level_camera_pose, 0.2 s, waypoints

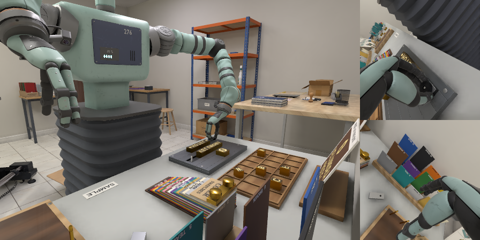R -182 56 297, 0 100 0, 76 0 -65, 81, tips 13 -10 103, 18 89 104, 3 90 105. L 142 267 845, 0 100 0, 75 0 66, 20, tips 13 -21 104, 20 -54 105, 5 -53 105. Base. Camera 303, 0 22 98, 100 0 0
R454514324500600500576500435081t500500500i500500500m500500500 L535567461500600500575500566020t500500500i500500500m500500500 B500500500

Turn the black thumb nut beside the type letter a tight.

R455514324500600500576500435081 L535567461500600500596500530003t501483495i499506497m500506497
